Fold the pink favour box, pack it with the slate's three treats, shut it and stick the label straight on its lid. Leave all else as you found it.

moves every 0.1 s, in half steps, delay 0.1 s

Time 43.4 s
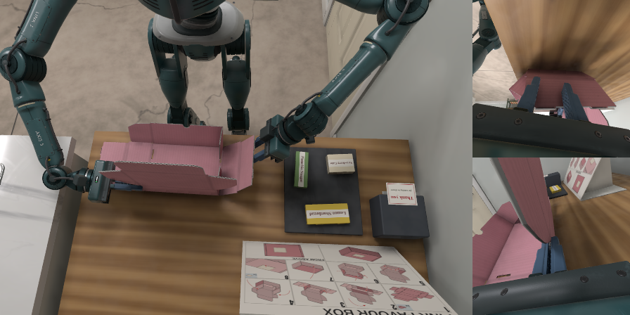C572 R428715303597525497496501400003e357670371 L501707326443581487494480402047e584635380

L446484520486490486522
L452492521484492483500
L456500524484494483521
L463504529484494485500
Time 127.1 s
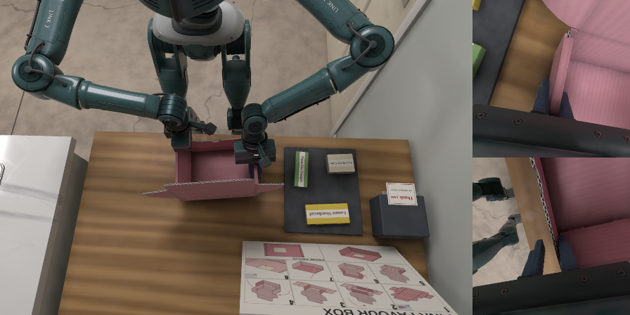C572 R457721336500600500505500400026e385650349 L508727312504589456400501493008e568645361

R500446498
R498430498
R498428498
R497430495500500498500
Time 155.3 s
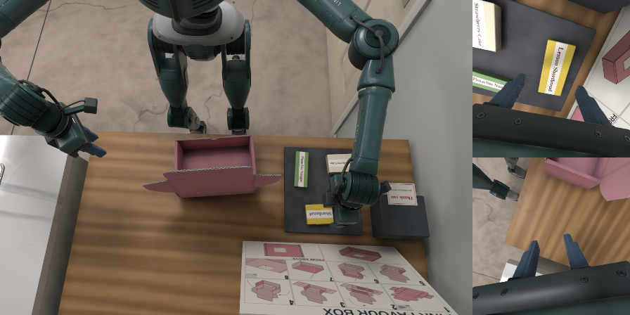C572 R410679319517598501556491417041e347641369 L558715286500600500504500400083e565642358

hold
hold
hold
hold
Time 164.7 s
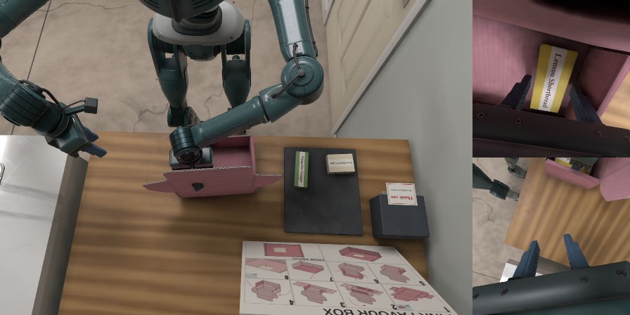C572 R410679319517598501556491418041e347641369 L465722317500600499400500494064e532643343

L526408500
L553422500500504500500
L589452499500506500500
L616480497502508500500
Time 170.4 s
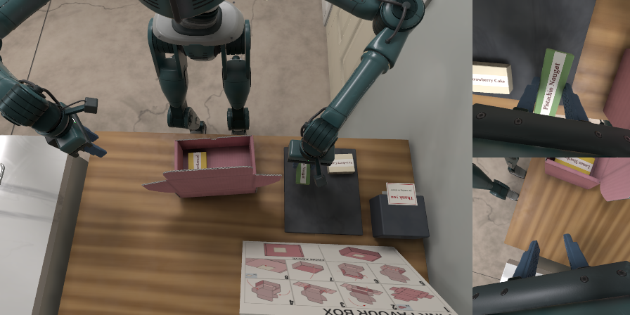C572 R410679319517598501556491418041e347642369 L541712318500600499401500511037e583637378

Re500500500 L440430511500494500500e489472482
L407462510502492500500
L388486507502488500500
L376500503500488502500
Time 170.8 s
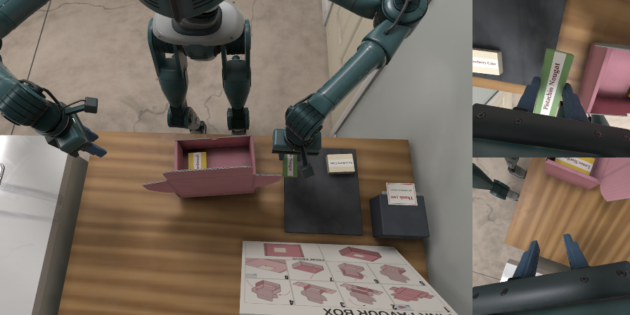C572 R410679319517598501556491418041e347642369 L524703320500600500400500504037e578633370

L377500499500488502500
L377500499500488500500
L385504499500488500500e421498437
L419522500500492502500
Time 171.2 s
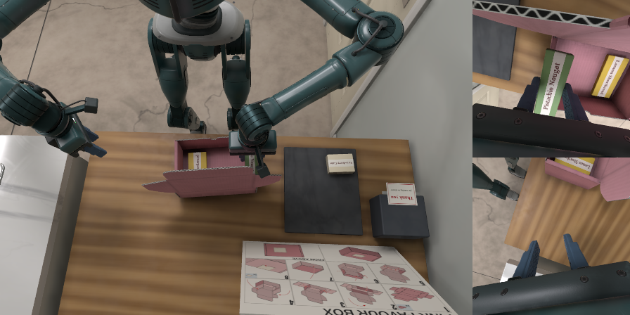C572 R410679319517598501556491418041e347642369 L499703319501600500400501496037e563634356

L458536500500496502500
L486530500
hold
hold
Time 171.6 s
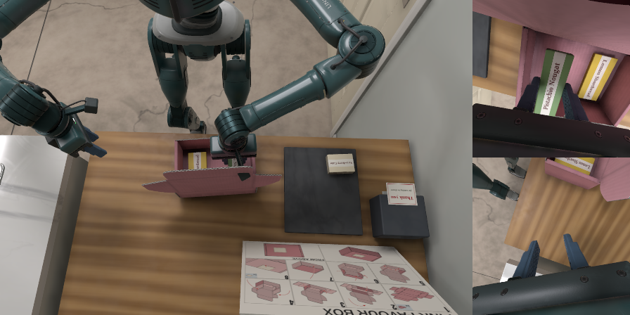C572 R410679319517598501556491418041e347642369 L493708319500600500400500494037e558636353

hold
L500524500
L500548500
L500566500
L500568498
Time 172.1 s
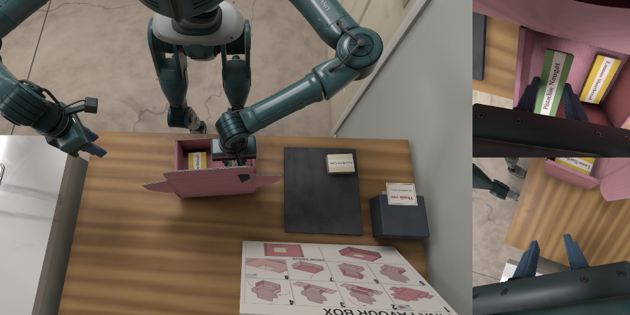C572 R410679319517598501556491418041e347642369 L493715319500600500400500494037e557640352

L502564500
L500550500
L500536500
L500524500
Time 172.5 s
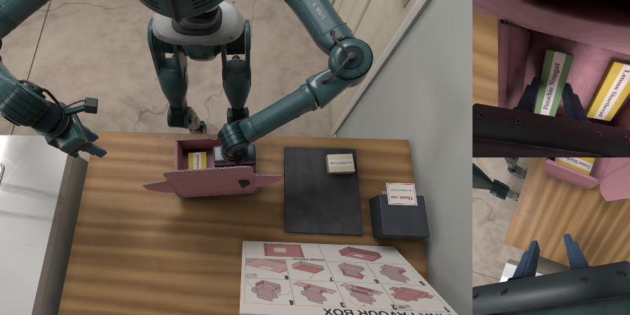C572 R410679319517598501556491418041e347642369 L493727319500600500400500494037e555646352

L500514500
L500504500
hold
hold
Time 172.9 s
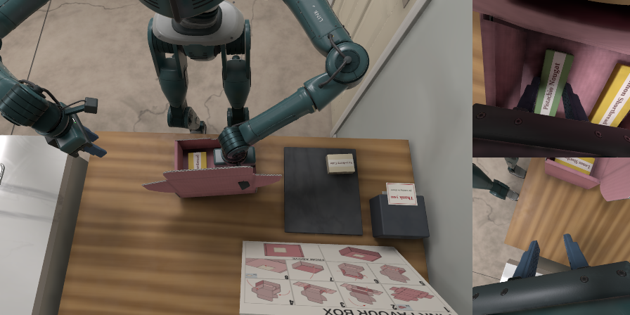C572 R410679319517598501556491418041e347642369 L493730319500600499400500494037e555647352

L500498500500498500508
hold
L500500500500500500500
hold
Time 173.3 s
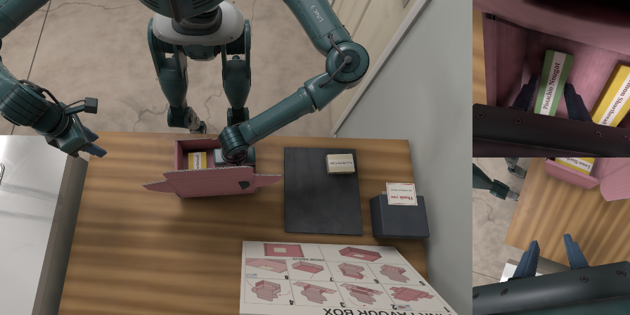C572 R410679319517598501556491418041e347642369 L493730319500600499400500493045e555647352

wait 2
L500496500
L500472500
L500442500
L500416500
L504404501500500500505e516450504
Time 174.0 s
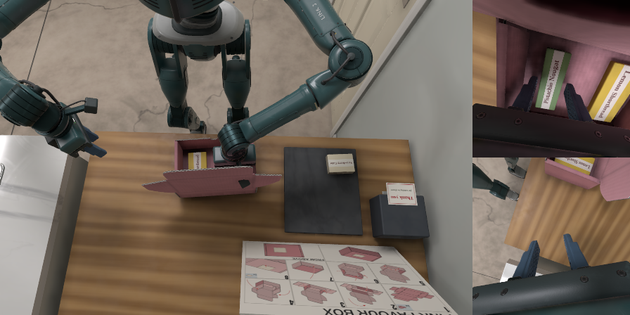C572 R410679319517598501556491418041e347642369 L493722319500600499400500493045e557642352

L526408502e530448515
L552424502500500500510
L589454501
L617480502502502498511
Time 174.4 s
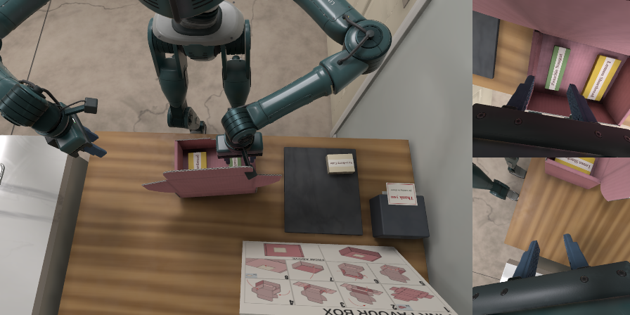C572 R410679319517598501556491418041e347642369 L501704319500600499400499493060e567633359

L631500502
L631506502500502500512
L631510504500502500500
L631510504500502498512
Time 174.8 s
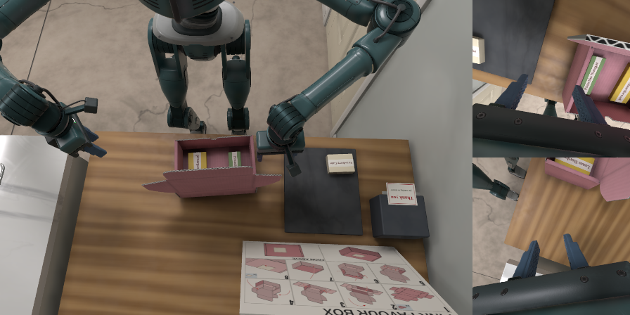C572 R410679319517598501556491418041e347642369 L528703320499600499400499495081e581634375

L631512502e542500567
L631512502500502498510e535500562
L625516503e528502555
L613522503500500500503e518506541
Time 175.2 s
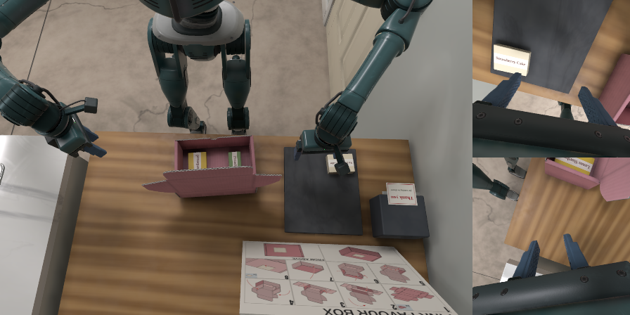C572 R410679319517598501556491418041e347642369 L555706322500600500400500496100e589635388

L583540501500500500500e509506522
L550556502
L522542499
hold
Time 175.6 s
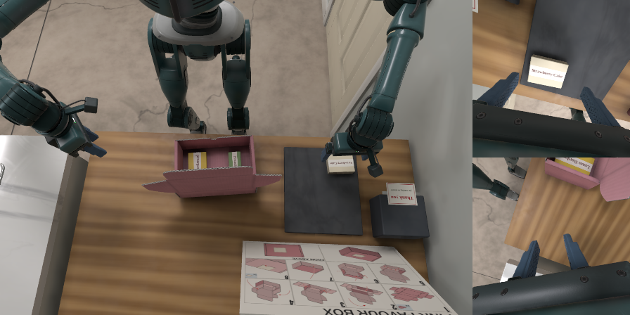C572 R410679319517598501556491418041e347642369 L570715322499600500400499496103e590636391

hold
hold
hold
L500520500
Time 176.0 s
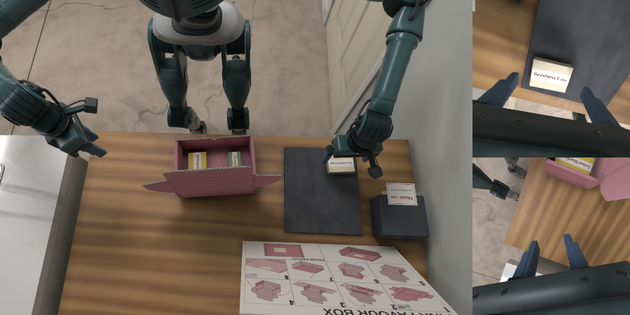C572 R410679319517598501556491418041e347642369 L571716322500600500400500496103e590636391

L500540500500502500500
L502546500
L500538500
L500534500
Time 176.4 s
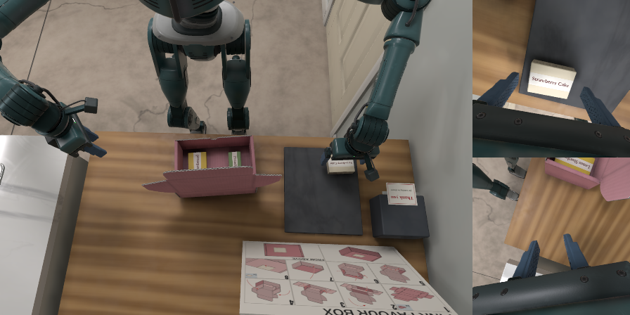C572 R410679319517598501556491418041e347642369 L571723322500600500400500497103e589638389

L500532500
L500520500
hold
hold
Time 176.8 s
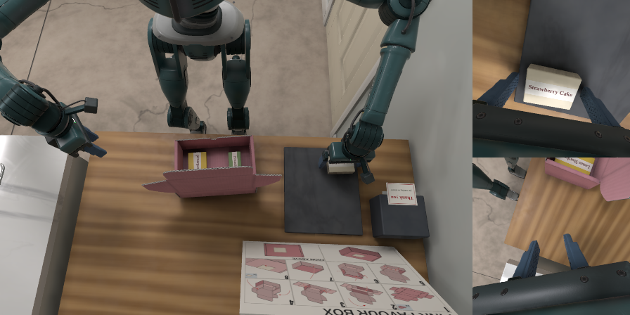C572 R410679319517598501556491418041e347641369 L571728322500600500400500497103e588640387

L500500500500500500497
hold
hold
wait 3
L500500500500500500497
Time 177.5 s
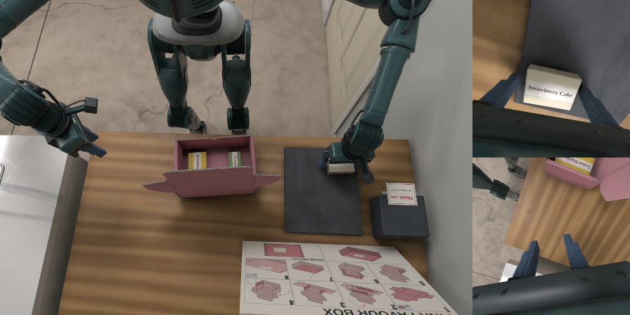C572 R410679319517598501556491418041e347642369 L571728322500600500400500497100e588640387

hold
L500500500500500500497
hold
L500500500500500500497
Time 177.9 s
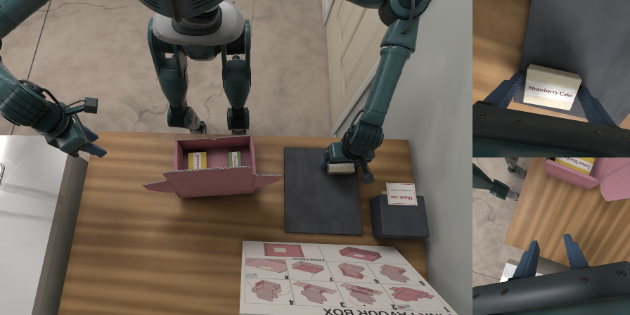C572 R410679319517598501556491418041e347642369 L571728322500600500400500497094e588640387

hold
L500500500500500500497
hold
L500500500500500500497
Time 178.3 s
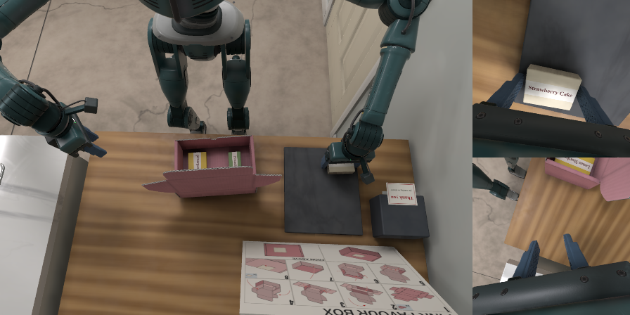C572 R410679319517598501556491418041e347642369 L571728322500600500400500497088e588640387

hold
L500500500500500500497
hold
L500500500500500500497
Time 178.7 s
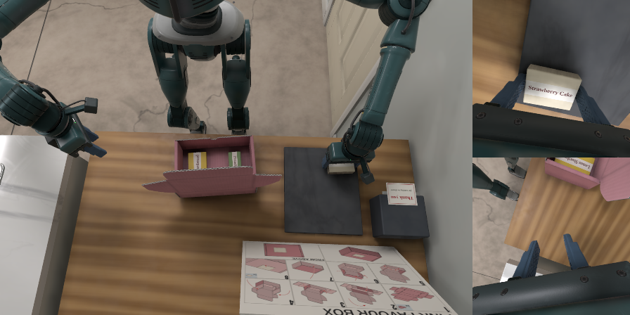C572 R410679319517598501556491418041e347642369 L571728322500600500400500497082e588640387

hold
L500500500500500500497
hold
L500500500500500500497
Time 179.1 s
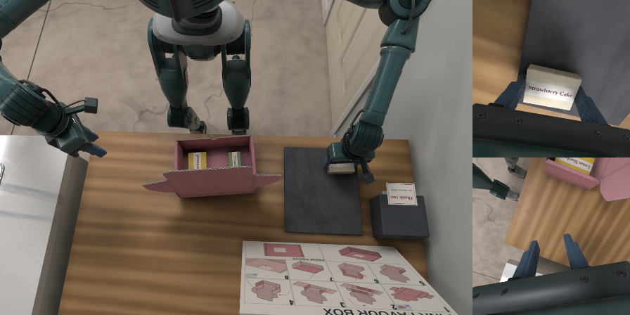C572 R410679319517598501556491418041e347642369 L571728322500600500400500497074e588640387

hold
L500500500500500500497
hold
L500500500500500500497
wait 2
L500472500
L500442500
L498414500
L495406507500498500500
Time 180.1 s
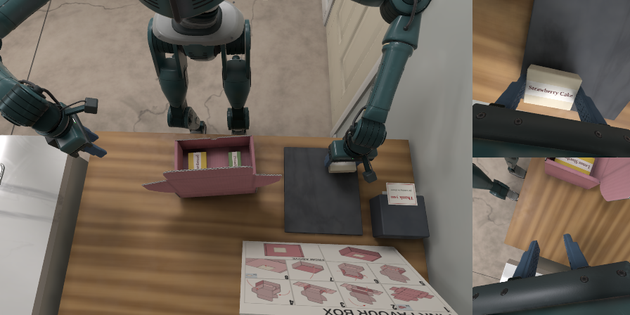C572 R410679319517598501556491418041e347642369 L571720322500600500400500497074e589637390

L478412527500490500500
L456432548500478500500
L430460560500466500500
L410486559502456500500
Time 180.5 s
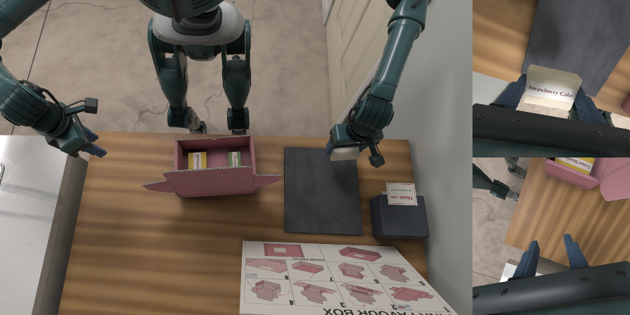C572 R410679319517598501556491418041e347642369 L564704329500600499401500486074e592635398

L391500538502446502500
Re500502500 L381502512502440502500e479492440
L378500491502438502500
L377498481500438502500
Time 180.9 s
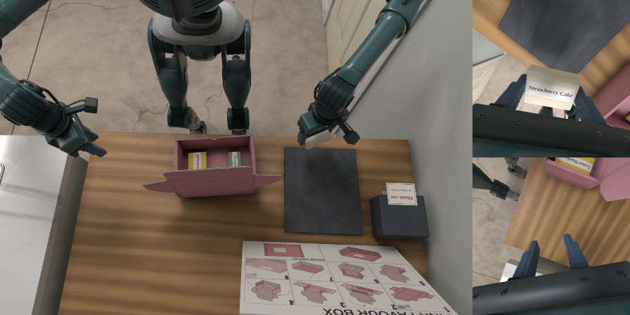C572 R410679319517598501556491418041e348642369 L541703335500600500414500449074e588634388

L378500477500438502500
L380500476500438502500
L381500474500438502500e427498406
L381500472500440502500e416496414
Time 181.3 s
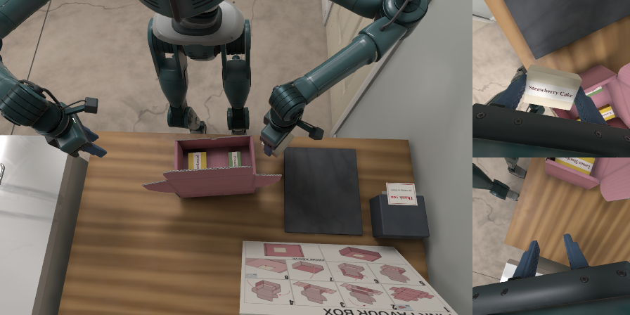C572 R410679319517598501556491418041e348642369 L516703329501600500444500417074e576634367

L381500470500440502500e413498420
L383500470500440502500
L393500473500444502500
L408506478500450502500
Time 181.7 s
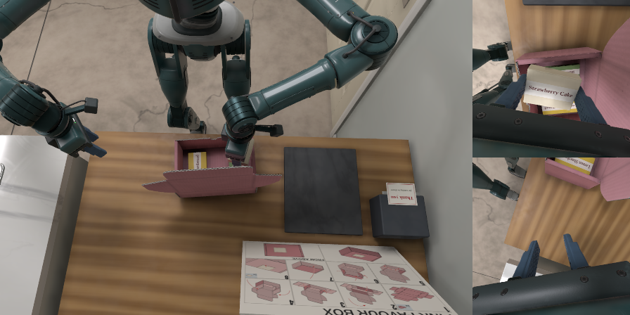C572 R410679319517598501556491418041e348642369 L492703323501600500484500401074e556634352

L436522484500466502500
L463534490500480502500
L486528496
hold
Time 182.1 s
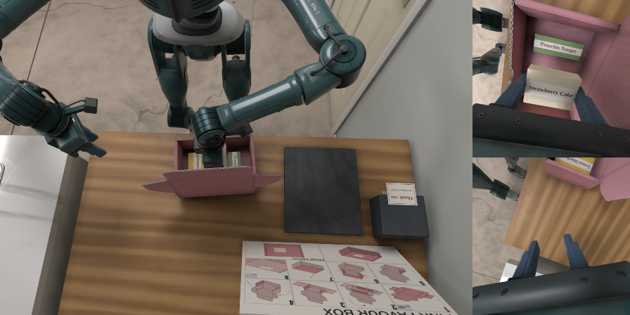C572 R410679319517598501556491418041e348642369 L480708319500600500507500400074e548638347

hold
hold
L500522500
L500548500
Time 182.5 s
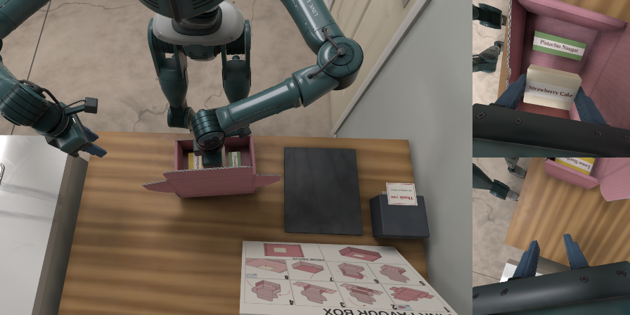C572 R410679319517598501556491418041e348642369 L480709319500600500507500400074e548639347

L500568500
L500570498
L500562500
L502550500
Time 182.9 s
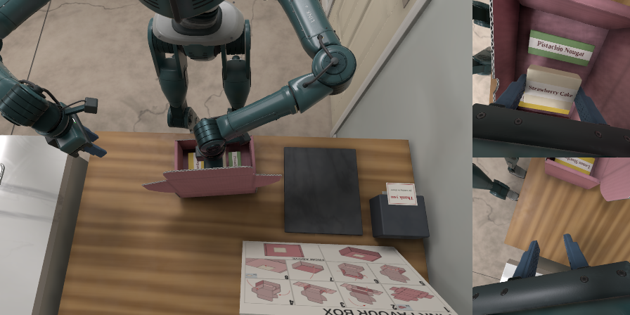C572 R410679319517598501556491418041e348642369 L480722319500600500507500400074e546646347

L500536500
L500524500
L500512500
L500504500
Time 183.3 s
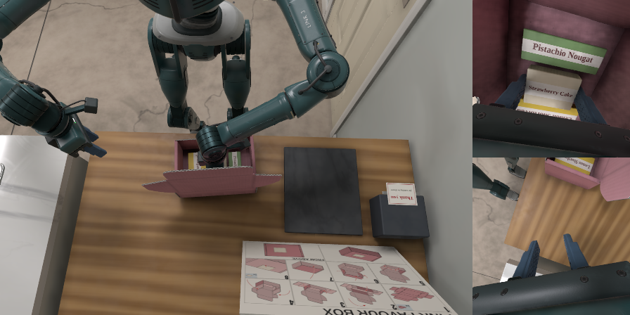C572 R410679319517598501556491418041e348642369 L480729319500600500506500400074e545649347

hold
hold
L500500500500500500508
hold
hold
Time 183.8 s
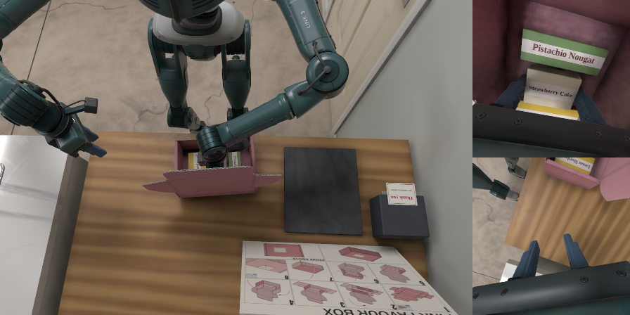C572 R410679319517598501556491418041e348642369 L480730319500600500506500400080e545649347

hold
hold
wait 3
L500484500
L500456500e507470497
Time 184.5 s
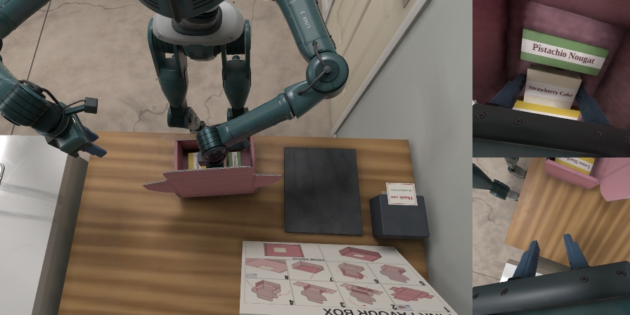C572 R410679319517598501556491418041e348642369 L480729319500600500506500400082e545649347

L500428500
L500408500
L506396503500500500495
L517392505
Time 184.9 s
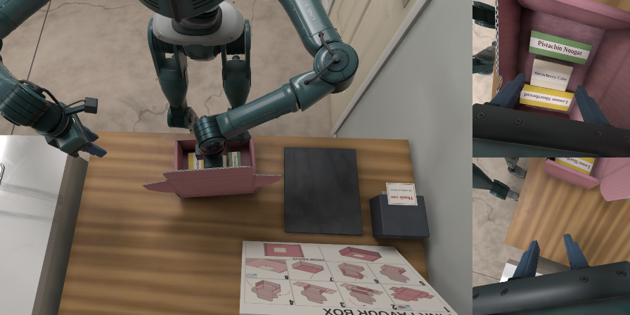C572 R410679319517598501556491418041e348642369 L480711319500600500506500400081e548639347

L538400506502500502486
L559410509501500506500
R520498487502510500500 L575420510501500508486
R552492463506526503500 L584426509501500508500
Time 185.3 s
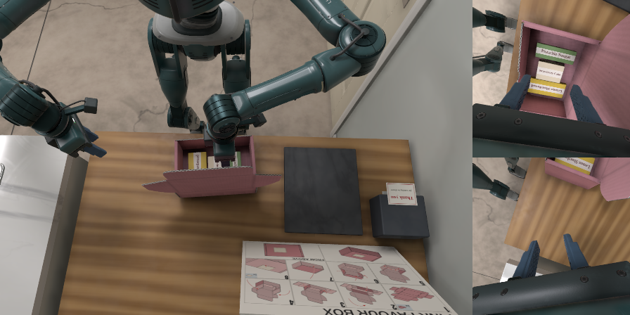C572 R411679318518598501554492416041e349642368 L491691321496600500506500400058e561630354

R579490445508538503500 L587432497503500509487
R588490441508542503500 L588438481503500509500
R586488442508542503500 L581452458501498508495e537488536
R582488442507540505500 L571468432501498506500e516490517
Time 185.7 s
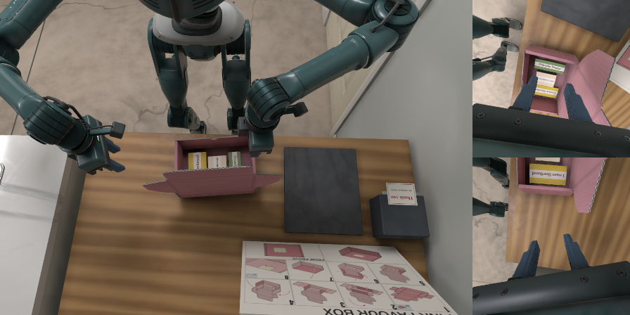C572 R428677307515599502528498404041e366639355 L509678318489599500507501400040e573627365

R574494442506532503500 L553486419501500504500
R561502447504522501500 L527498419
R538504461502512500500 L505502440500500502500
R517502482 L496502471
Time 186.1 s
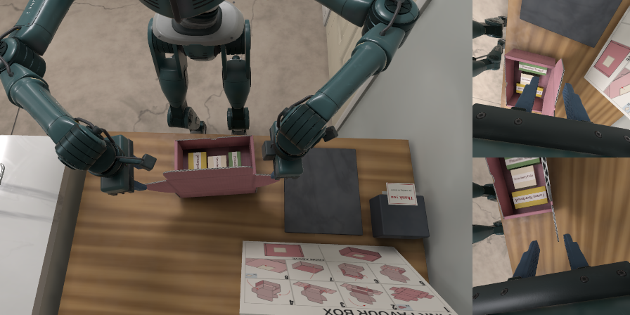C572 R441676296514599504511502401041e383637348 L517676302486599501507502400040e569627362

hold
hold
hold
R498520498500504500497 L504522499500500500497
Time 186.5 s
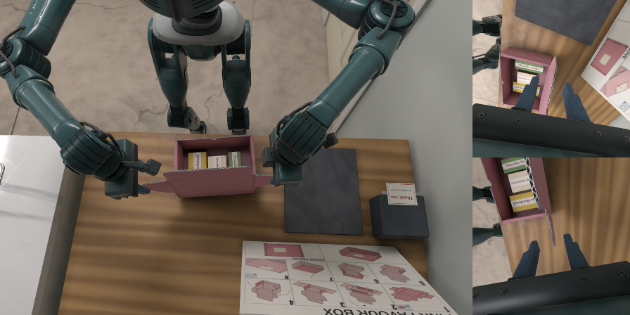C572 R442676296514599503511502401041e384636348 L516676302486599501507502400040e569627361

R500540498500506500500 L509542497
R504548499500506500497 L507548497500500500497
R506540501 L500540498
R504524501500500500497 L496524501500500500497
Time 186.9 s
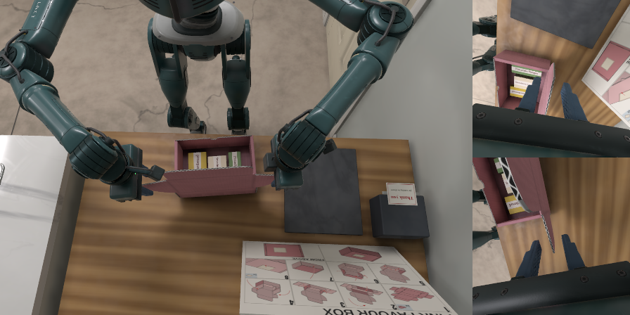C572 R442685296514599503507502400035e383641348 L517685301486599501507502400034e570631361

hold
R500500500500500500497 L500500500500500500497
hold
R500500500500500500497 L500500500500500500497
